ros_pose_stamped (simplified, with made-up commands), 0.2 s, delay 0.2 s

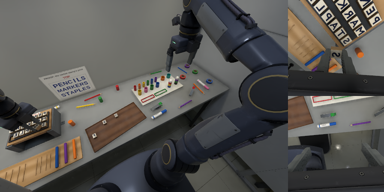R 336 -364 377, 0 0 -100, 0 -100 0, 110. L 489 331 153, 0 0 -100, 74 -68 0, 23. Base. Camera 41 -36 648, 58 -30 -76, -46 -89 0
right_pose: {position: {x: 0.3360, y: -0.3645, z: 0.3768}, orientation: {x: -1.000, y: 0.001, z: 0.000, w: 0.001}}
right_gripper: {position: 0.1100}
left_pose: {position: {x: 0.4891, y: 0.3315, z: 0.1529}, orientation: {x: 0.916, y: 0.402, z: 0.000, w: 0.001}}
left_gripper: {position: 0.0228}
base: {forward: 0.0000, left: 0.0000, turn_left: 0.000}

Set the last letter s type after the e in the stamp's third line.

right_pose: {position: {x: 0.3361, y: -0.3642, z: 0.3769}, orientation: {x: -1.000, y: 0.001, z: 0.000, w: 0.001}}
left_pose: {position: {x: 0.5103, y: 0.4299, z: 0.1509}, orientation: {x: 0.758, y: 0.652, z: 0.002, w: -0.001}}
left_gripper: {position: 0.0000}
base: {forward: -0.0001, left: 0.0001, turn_left: 0.000}
